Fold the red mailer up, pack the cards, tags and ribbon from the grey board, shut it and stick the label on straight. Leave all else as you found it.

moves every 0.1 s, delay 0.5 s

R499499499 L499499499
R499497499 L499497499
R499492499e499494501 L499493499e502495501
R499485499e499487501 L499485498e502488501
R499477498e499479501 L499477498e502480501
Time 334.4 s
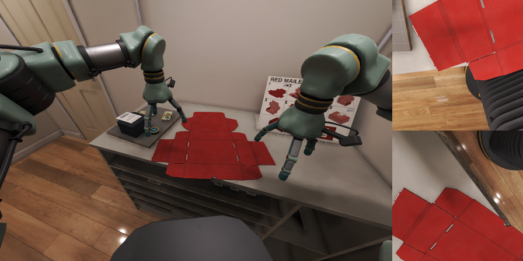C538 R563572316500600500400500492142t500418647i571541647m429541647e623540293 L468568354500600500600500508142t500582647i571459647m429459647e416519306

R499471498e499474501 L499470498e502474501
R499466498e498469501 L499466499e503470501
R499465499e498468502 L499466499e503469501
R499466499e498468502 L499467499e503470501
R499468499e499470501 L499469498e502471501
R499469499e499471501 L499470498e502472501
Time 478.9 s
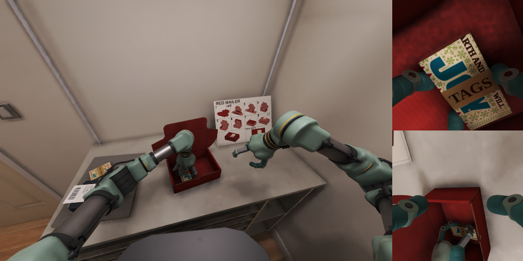C538 R550603342479589541458530414069t500458646i536521647m463521647e622577291 L487653355500600500406500465056t500545647i526482645m474482645e435599307

L500490499t500502500i503499500m497499500
L500468499t500503500i504499500m496498500e500485508
L498443498500501500500t500507500i512495501m487494501
L488427494500505500500t500515500i520490501m480490501
L473428487500511500500t500516500i522489501m478490501
L453447477500519500500t500509500i517492500
L436469469499527500500t500501500m491496500e435487487
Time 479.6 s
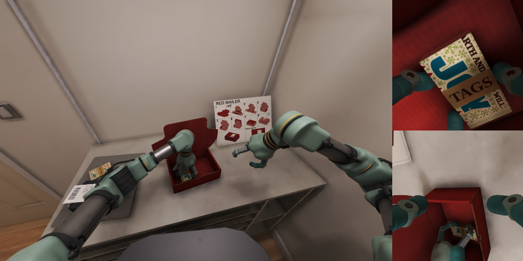C538 R550603342479589541458530414069t500458646i536521647m463521647e622577291 L487652355500600500406500465060t500548647i527481645m472481646e435598307

L425486463499532500500e430503475
L420494461499534500500e429510466
L419498461499535501500e431512459
L418499463500536501500e433507455
L416500473500536501500e438504453
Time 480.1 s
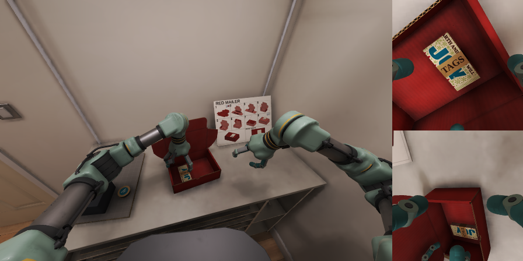C538 R550603342479589541458530414069t500458646i536521647m463521647e622577291 L479628351500600501403500478105t500564647i551470647m449470647e425585312

L414500486500536500500
L414499501499536500500e459501461
L414499514499536500500e471500470
L415499522500536501500e480498478
L416499525500536501500e488500486
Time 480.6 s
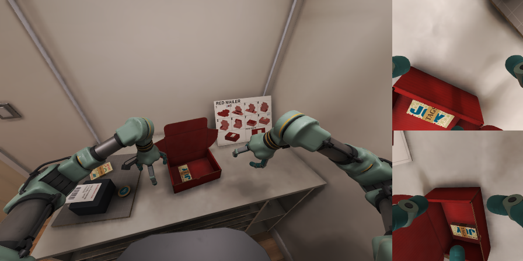C538 R551602342479589541458530414069t500458646i536521647m463521647e623577291 L448625338500600501403500524107t500562647i553469646m447469647e397586299

L416499525501536501500e492498492
L416499526501535501500e500501500
L415498526501535501500e508502509
L418500526501534501500
L429512521500531501500
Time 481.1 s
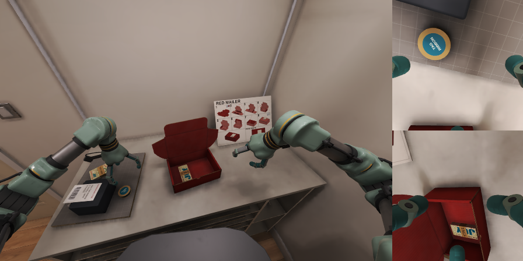C538 R551602342479589541458530414069t500458646i536521647m463521647e623577292 L414626341500600500426500567107t500562647i553469646m447469647e380587283

L445526516500525501500
L466540509500517501500
L483545503
L494535500
hold
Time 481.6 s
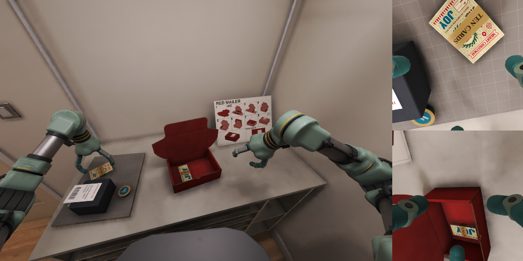C538 R551602342479589542458530414069t500458646i536521647m463521647e623577292 L381625352501600501465500593107t500562647i553469646m447469647e379586283

L501506499
hold
hold
hold
hold
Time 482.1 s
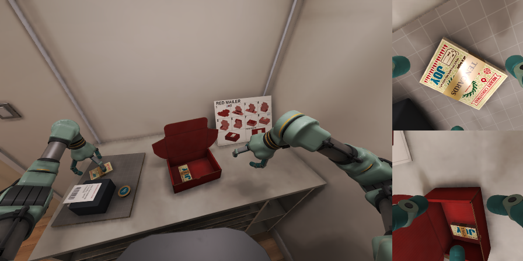C538 R551602342479589541458530414069t500458646i536521647m463521647e623577291 L369640355501600500483500598107t500562647i553469646m447469647e386591287

hold
L502498498
hold
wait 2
L502508498t500494499i496503500m502502499
L503517497499500500500i495503500m503502499
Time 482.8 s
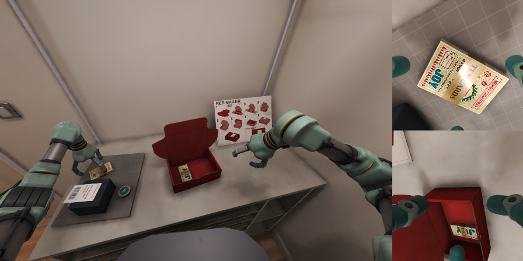C538 R551602342479589541458530414069t500458646i536521647m463521647e623577291 L369641355500600501483499598107t500562647i553469646m447469647e386592287

L503524497t500494500m504502500
R500499499 L502522497i495503500m505503500
L501516498i495503500m505503500
Li495503500m504503500
L501503498t500498500i495503500m505503500
Lt500497499i495503500m505503500
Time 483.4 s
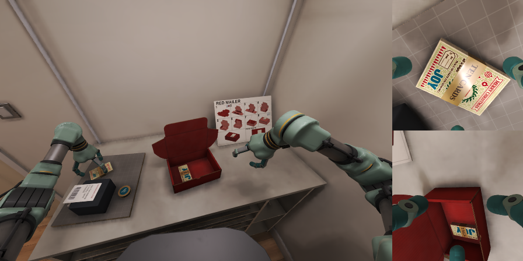C538 R551602342479589541458530414069t500458646i536521647m463521647e623577292 L369643355500600500483500598101t500558646i550471646m449470646e386593287

Lt500497500i495503500
Lt500496500i496503500m505502500
Lt500495500i496502500m504502500
Lt500495500i496502500m504502500
Lt500499500i499500500m500501500
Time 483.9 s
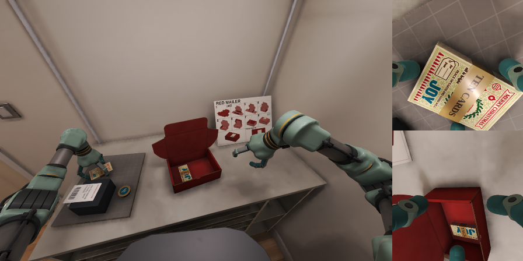C538 R551602342479589541458530414069t500458646i536521647m463521647e623577292 L370650355500600499483500598089t500555647i544475646m455474646e388595286

Lt500496500i494503500m506504500
Lt500491499i489507498m512507498
Lt500488499i485509497m516509497
hold
hold
hold
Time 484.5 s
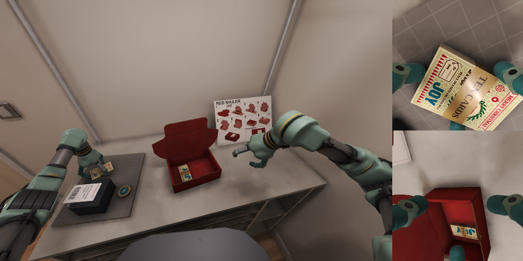C538 R551602342479589541458530414069t500458646i536521647m463521647e623577292 L370650355500600500483500598078t500550647i539477646m460477647e388595286

L501493499
L501483499
L502461499
L505440497500499500500
L519433492501495500500
L538439487501492500500e480478492
L558460480500488500500e478482486
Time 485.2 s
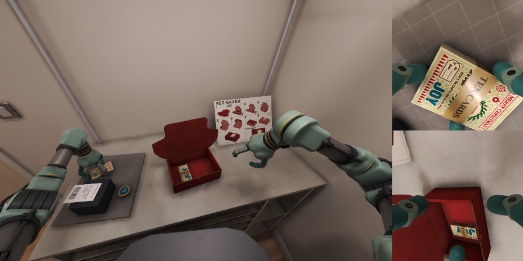C538 R551602342479589541458530414069t500458646i536521647m463521647e623577292 L370649355500600500483500598075t500548647i537479646m461477646e388595286

L572478474499485500500e482488486
L580493470498483499500
L583498469499482499500
L584500470499482498500
L584500470499482499500
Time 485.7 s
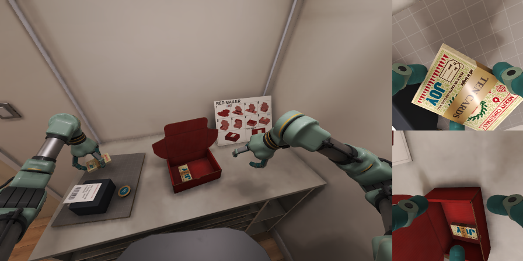C538 R551602342479589541458530414069t500458646i536521647m463521647e623577291 L377628353500600501477499597074t500548647i537479646m461477646e383590285

L584500471499482499500
L585499473499482499500i487507497m513510497e520495525
L585499481500482499500e530497533
L585499492500482499500e541498540
L584499506500482499500
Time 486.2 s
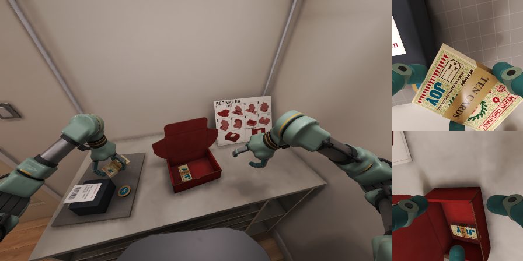C538 R551602342479589541458530414069t500458646i536521647m463521647e623577292 L407625343499600501456499590074t500548647i537479646m461477646e377585281

L583499518500482499500
L581499525500482499500
L580498529500482500500e573495542
L580498530500482500500e577497536
L579498532500482500500
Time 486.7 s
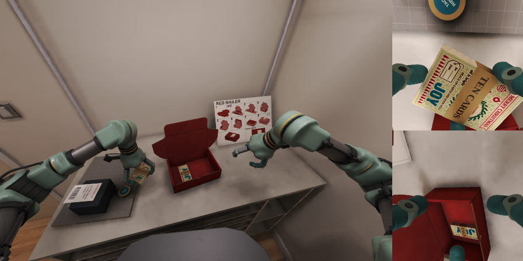C538 R551603342479589541458530414069t500458646i536521647m463521647e623577292 L441626335499600500436499576074t500548647i537479646m461478646e385583291

L578498534501482499500
L575500535501483499500
L568509533501484499500
L557518529501487500500
L537517519501491500500
